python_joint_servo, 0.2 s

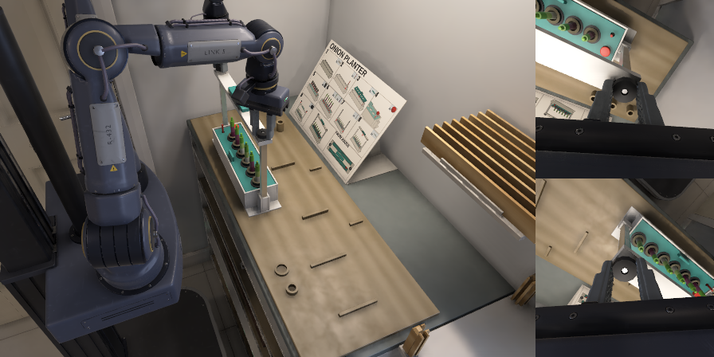R joints -77 44 -72 87 22 81 144, 421 -37 287, 0 0 -100, -67 74 0, 27. L joints 6 10 3 90 -21 80 -158, 425 314 287, 0 0 -100, -36 93 0, 27. Torso joints 583. Base. Camera 144 -745 854, 28 67 -69, 93 -38 0
right.servo_j([-1.347, 0.765, -1.251, 1.526, 0.382, 1.405, 2.508])
right.gripper.move(0.027)
left.servo_j([0.098, 0.168, 0.057, 1.571, -0.361, 1.401, -2.756])
left.gripper.move(0.027)
torso.move(0.583)
base.move(0.000, 0.000, 0.000)

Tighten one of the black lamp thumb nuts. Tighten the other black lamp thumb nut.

right.servo_j([-1.346, 0.766, -1.251, 1.524, 0.382, 1.408, 2.510])
right.gripper.move(0.041)
left.servo_j([0.095, 0.167, 0.058, 1.574, -0.369, 1.399, -2.752])
left.gripper.move(0.041)
